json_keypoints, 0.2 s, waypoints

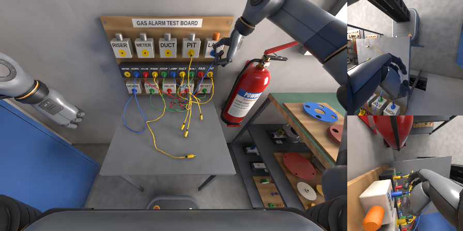R 671 -185 1054, 57 63 -53, -42 -33 -85, 7, tips 18 30 107, 25 63 108, 6 44 75, -13 40 66. L 408 372 955, 62 30 -73, 44 63 64, 6, tips 18 -30 108, 25 -62 109, 6 -44 75, -13 -40 67. Base. Head 0 50. Camera 127 0 1282, 65 0 -76, 0 -100 0
{"right": {"points": [603.4, -260.7, 1117.0, 677.1, -180.4, 1065.1, 665.8, -189.2, 1042.4], "thumb": [17.7, 30.1, 107.5], "index": [25.4, 63.1, 108.4], "middle": [5.6, 43.6, 74.6], "ring": [-13.1, 40.4, 66.4]}, "left": {"points": [333.9, 335.5, 1042.1, 413.5, 380.4, 963.2, 402.0, 363.8, 946.5], "thumb": [17.7, -30.3, 107.9], "index": [25.3, -62.3, 109.0], "middle": [5.6, -43.8, 74.7], "ring": [-13.1, -39.9, 66.5]}, "base": [0.0, 0.0, 0.000], "head": [-0.001, 0.869]}

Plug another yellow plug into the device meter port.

{"right": {"points": [599.6, -264.7, 1118.9, 673.3, -184.4, 1066.9, 661.9, -193.1, 1044.2], "thumb": [17.6, 30.0, 107.4], "index": [25.1, 63.0, 108.4], "middle": [5.6, 43.6, 74.7], "ring": [-13.5, 40.6, 66.0]}, "left": {"points": [333.9, 335.4, 1041.9, 413.6, 380.4, 963.2, 401.9, 363.5, 946.2], "thumb": [17.6, -29.6, 108.3], "index": [25.5, -62.5, 109.0], "middle": [5.6, -43.7, 74.0], "ring": [-13.4, -39.7, 65.8]}}
